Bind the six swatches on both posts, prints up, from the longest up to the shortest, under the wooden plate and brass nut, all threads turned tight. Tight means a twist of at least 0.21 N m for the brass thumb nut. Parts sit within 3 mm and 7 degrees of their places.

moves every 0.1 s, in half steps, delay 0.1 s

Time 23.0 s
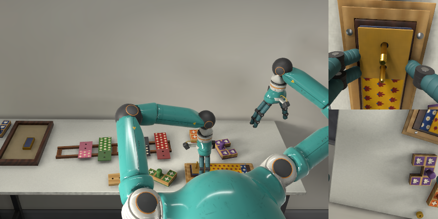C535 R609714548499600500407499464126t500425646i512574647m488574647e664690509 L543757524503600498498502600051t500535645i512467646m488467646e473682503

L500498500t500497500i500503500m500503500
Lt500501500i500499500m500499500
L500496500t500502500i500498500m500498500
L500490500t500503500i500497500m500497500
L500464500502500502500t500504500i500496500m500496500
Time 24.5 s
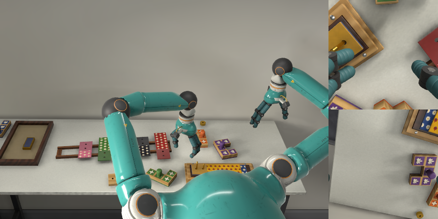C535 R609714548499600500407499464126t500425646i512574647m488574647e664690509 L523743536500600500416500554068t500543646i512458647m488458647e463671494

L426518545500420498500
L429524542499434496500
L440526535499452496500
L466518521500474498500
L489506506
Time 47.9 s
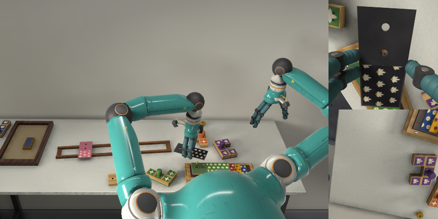C535 R609714548500600500407499464126t500425646i512574647m488574647e664690509 L533743532499600499529501596051t500534645i512466646m488466646e467678500

L566518464500456498500
L535514481500476498500
L511504494
hold
hold
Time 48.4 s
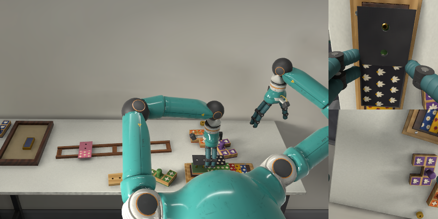C535 R609714548500600500407499464126t500425646i512574647m488574647e664690509 L548746524500600500497500600051t500534645i512466646m488466646e479675501

L500504502500500498500
L502508502
L500514502500500498500
L500520500
L500522500
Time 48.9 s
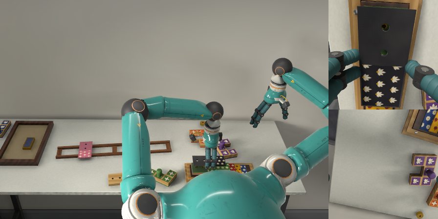C535 R609714548499600500407499464126t500425646i512574647m488574647e664690509 L548747525501600500497500600051t500534645i512466646m488466646e478676501

L500524500
L500528500
L500530500
L500520500
hold
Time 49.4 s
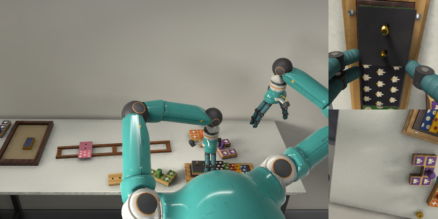C535 R609714548499600500407499464126t500425646i512574647m488574647e664690509 L548754525501600500497500600051t500534645i512466646m488466646e478679503

hold
Lt500491499i500508499m500508499
L500500500t500497500i500503500m500503500
L500498500t500501500i500499500m500499500
L500490500t500502500i500498500m500498500
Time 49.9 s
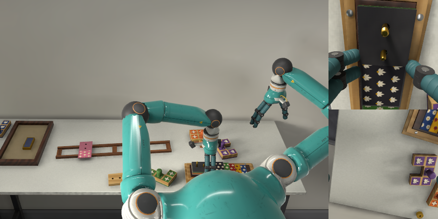C535 R609714548499600500407499464126t500425646i512574647m488574647e664690509 L548755524501600500497500600052t500535646i512466646m488466647e478679503

L496460501t500503500i500496500m500496500
L485434506500504502500t500504500i500496500m500496500
L447442514500518502500t500507500i500493500m500494500
L405468526500532502500i500495500m500495500
L380488532500538500500
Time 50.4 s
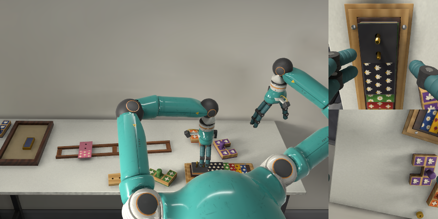C535 R610714548499600500407499464126t500425646i512574647m488574647e664690509 L540744526500600500506500600064t500541645i512460646m488460647e474675500

L374496533500540500500t500501500
L374500533500542500500e410518468
L376502534500542500500e417516463
L374502533500542500500
L374500533502542500500
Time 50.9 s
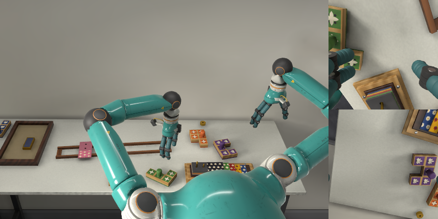C535 R609714548499600500407499464126t500425646i512574647m488574647e664690509 L506743535501600500543500591068t500543645i512458646m488458647e448680492

L374500533502542502500
L376500534500542502500
L376500534500542500500
L374500533502542500500e464516470
L374500533502542500500e473510476
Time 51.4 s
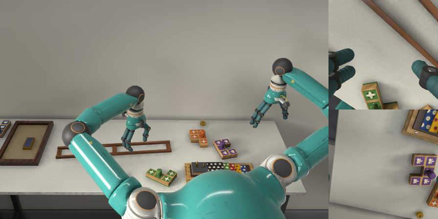C535 R609714548499600500407499464126t500425646i512574647m488574647e664689509 L472743544501600500574500568068t500543645i512458646m488458647e432687482

L376502534500542502500
L374500533500542502500
L376502534502542500500
L378508532502540500500
L384516531500538502500
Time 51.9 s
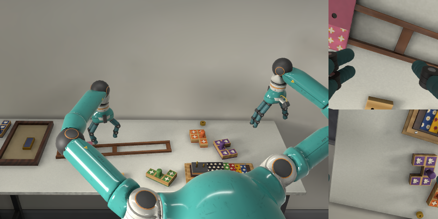C535 R609714548499600500407499464126t500425646i512574647m488574647e664690509 L437743553501600500594499535068t500543645i512458646m488458647e427691479

L401524527500534502500
L424526523502528502500
L457516514501516504500
L487506504
hold
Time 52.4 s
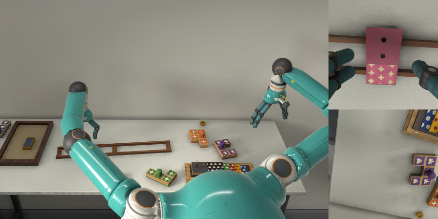C535 R609714548499600500407499464126t500425646i512574647m488574647e664690509 L417748558499600500599501513068t500543645i512458646m488458647e431697485

hold
L501520492
L503540480
L501546478
L502542484
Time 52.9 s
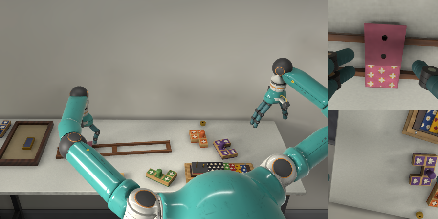C535 R609714548499600500407499464126t500425646i512574647m488574647e664690509 L417754555499600500599501513068t500543645i512458646m488458647e428699482

L503536492500502498500
L501528496
hold
L500504500
hold
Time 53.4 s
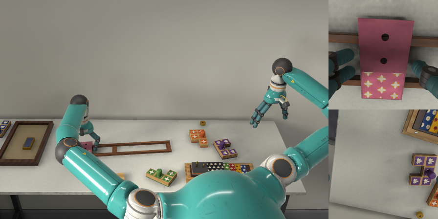C535 R609714548499600500407499464126t500425646i512574647m488574647e664690509 L418761554499600500599501512068t500543645i512458646m488458647e425702479

hold
Lt500495500i500505500m500505500
hold
L500502500t500495500i500505500m500505500
Lt500495500i500505500m500505500
Lt500495500i500505500m500505500
Lt500495500i500505500m500505500
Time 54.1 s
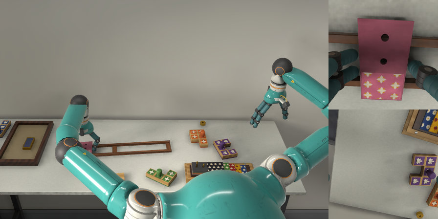C535 R609714548499600500407499464126t500425646i512574647m488574647e664690509 L418761554499600500599501512057t500538646i512463646m488463647e425702479

Lt500499500i500505500m500505500
Lt500496499i500502500m500503499
Lt500491498i500505499m500506499
Lt500486497i500508498m500508498
L500498500
L500494500t500487498i500509499m500510499
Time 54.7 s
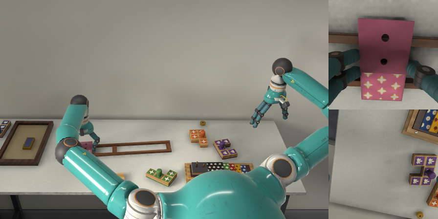C535 R609714548499600500407499464126t500425646i512574647m488574647e664690509 L418761554499600500599501512052t500535645i512466646m488466646e425702479

L500488500
L500478500
L500470500
L500466500
L500472500
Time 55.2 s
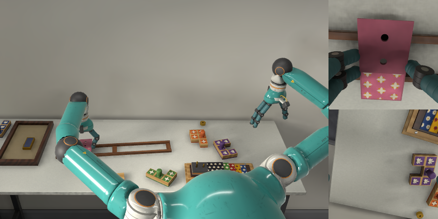C535 R609714548499600500407499464126t500425646i512574647m488574647e664690509 L418756554499600500599501512051t500534645i512466647m488466647e425700479

L500486500
hold
L500500500
hold
L506482499500498500500
L517450496500494500500e505470495
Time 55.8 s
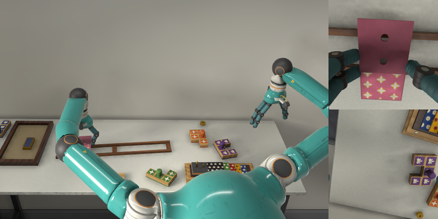C535 R609714548499600500407499464126t500425646i512574647m488574647e664690509 L418753554499600500599501512051t500534645i512466647m488466647e426699479

L546442491500484500500
L584462480500472500500
L609484474500464500500
L618494471500460500500
L620498470498460500500
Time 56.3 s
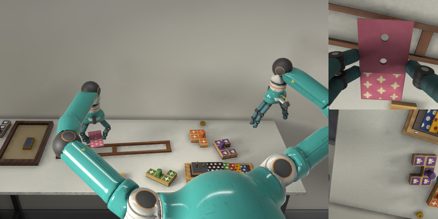C535 R609714548499600500407499464126t500425646i512574647m488574647e664690509 L434743550499600500595501530051t500534645i512466647m488466647e425692476

L620500470498460500500e513478506
L620500472500458498500
L620500472500458498500
L622500472500460498500
L620500472498460500500
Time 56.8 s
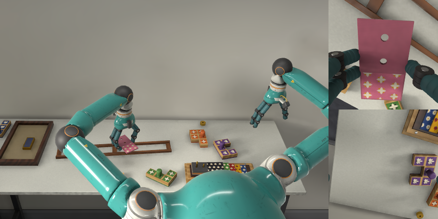C535 R609714548499600500407499464126t500425646i512574647m488574647e664690509 L467743542499600500577500563051t500534645i512466647m488466647e429687478

L620498472498458500500
L620500472500458498500e555476539
L620500472500458498500
L620500472500460500500
L620500472500460500500
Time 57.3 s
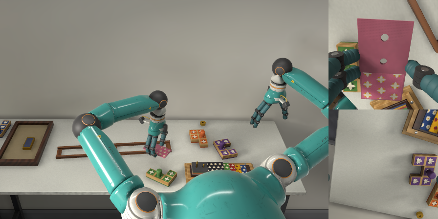C535 R609714548500600500407499464126t500425646i512574647m488574647e664690509 L500743535499600500548500588051t500534645i512466647m488466647e442681488

L620500472500458498500
L620500472498458498500e586478531
L620498472498460500500e595476527
L607504476500464500500e588482519
L584516480500470498500
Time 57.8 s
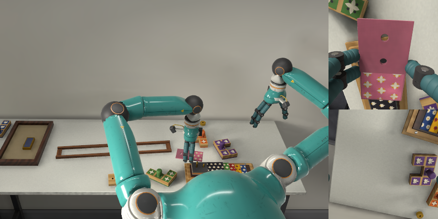C535 R609714548500600500407499464126t500425646i512574647m488574647e664689509 L532743527499600499513501599051t500534645i512466647m488466647e465676498

L553518486500480498500
L523510493
hold
hold
hold
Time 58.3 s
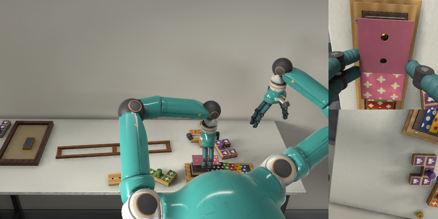C535 R609714548499600500407499464126t500425646i512574647m488574647e664690509 L545746524500600500497500600051t500534645i512466647m488466647e476675500

L502504500500500498500
L504508501501500496500
L502514500
L500518500
L500520500
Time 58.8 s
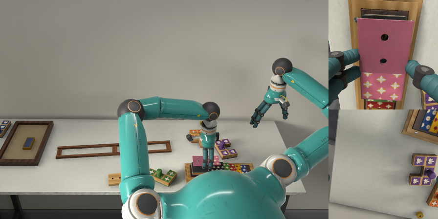C535 R609714548499600500407499464126t500425646i512574647m488574647e664690509 L546747524502600500497500600051t500534645i512466647m488466647e475676501

L500520500
L500524500
L500526500
L500518500
hold
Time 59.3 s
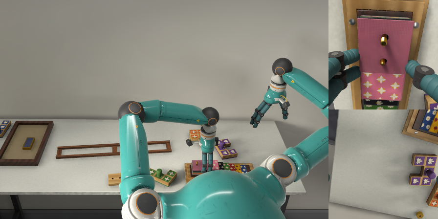C535 R609714548499600500407499464126t500425646i512574647m488574647e664690509 L546754524502600500498500600051t500534645i512466647m488466647e475679502

Li500511498m500511498
hold
Lt500491499i500508499m500508499
Lt500497500i500503500m500503500
L500500502t500501500i500499500m500499500
L500498502t500502500i500497500m500498500
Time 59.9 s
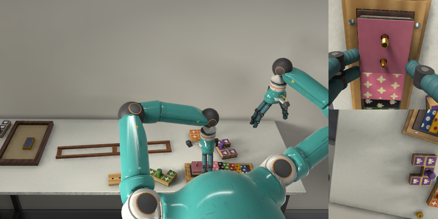C535 R609714548499600500407499464126t500425646i512574647m488574647e664690509 L546754524502600500498500600052t500535646i512466647m488466647e475679502

L498492502t500503500i500496500m500496500
L494462499500500502500t500504500i500496500m500496500
L482434497t500507500i500494500m500493500
L442444493502498502500
L399472487502496502500
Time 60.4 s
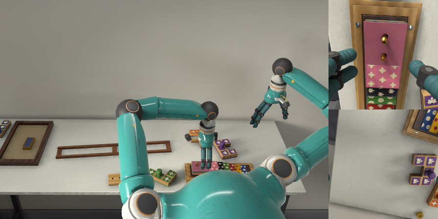C535 R609714548499600500407499464126t500425646i512574647m488574647e664690509 L543745524501600500497500600064t500541646i512460647m488460647e474676500

L377492483500494502500e391490455
L373498483498494500500e391498447
L373500483498494500500e394504439
L373502483500494502500
L375500483500496502500
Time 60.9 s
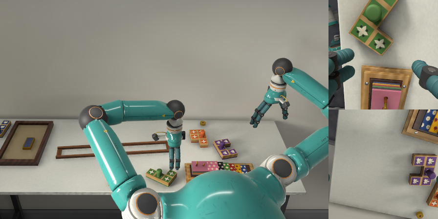C535 R609714548499600500407499464126t500425646i512574647m488574647e664690509 L509743519501600500492500600069t500543646i512458646m488457647e446674487

L373500483500496502500
L373500483500494502500
L375502483498494502500e430518413
L379508484500494500500e444518415
L387516485500494500500
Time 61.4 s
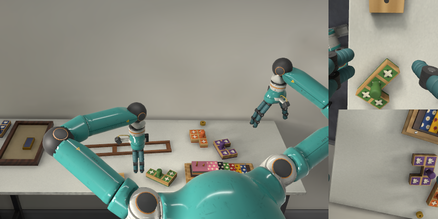C535 R609714548499600500407499464126t500425646i512574647m488574647e664690509 L475743514500600500487500599069t500543646i512458646m488457647e423679465

L403524485500496502500
L423526490500498502500
L456518495500498502500
L486506498
L500500500
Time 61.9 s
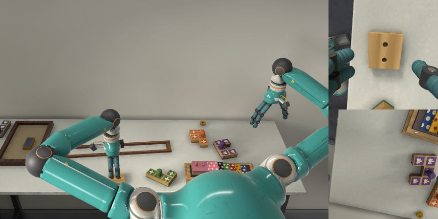C535 R609714548499600500407499464126t500425646i512574647m488574647e664690509 L455749511500600500484500599069t500544646i512458646m488457647e414685449

hold
L502504500
L504522503
L505544505
L505552505
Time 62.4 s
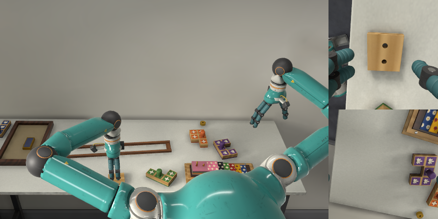C535 R609714548499600500407499464126t500425646i512574647m488574647e664690509 L456752512500600500484500599069t500544646i512458646m488457647e414686450

L506546503e502506512
L504538501
L502528500
L500516500
hold
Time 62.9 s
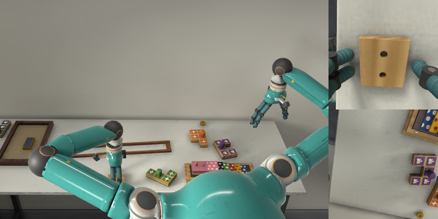C535 R609714548499600500407499464126t500425646i512574647m488574647e664690509 L456762512500600500484500599069t500544646i512458646m488457647e414688453

hold
Lt500495500i500505500m500505500
hold
Lt500495500i500505500
Lt500495500i500505500m500505500
Lt500495500i500505500m500505500
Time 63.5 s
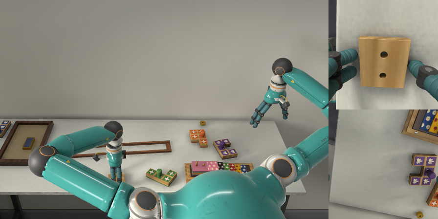C535 R609714548499600500407499464126t500425646i512574647m488574647e664690509 L457762512500600500484500599060t500539646i512463647m488460647e414688453

Lt500495500i500505500m500505500
Lt500495500i500505500m500505500
Lt500500499i500499500m500505500
Lm500505500
Lm500505500
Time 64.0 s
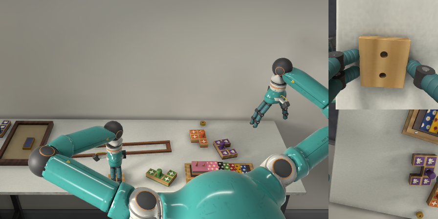C535 R609714548499600500407499464126t500425646i512574647m488574647e664690509 L457762512500600500484500599054t500536646i512465647m488465647e414688453

Lt500497500i500503500m500502500
Lt500490499i500507499m500506499
Lt500484497i500512498m500510498
Lt500484497i500512498m500512498
L500500500t500484496i500513497m500513497
L500498500
L500488500
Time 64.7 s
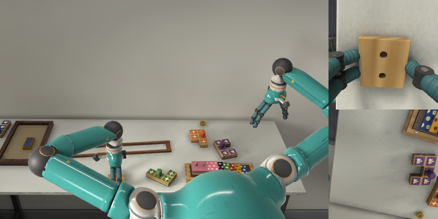C535 R609714548499600500407499464126t500425646i512574647m488574647e664690509 L456762512500600500484500599051t500534645i512466646m488466646e414688453

L500478500i500513498
L500470500
L500464502
L500472500
L500486500
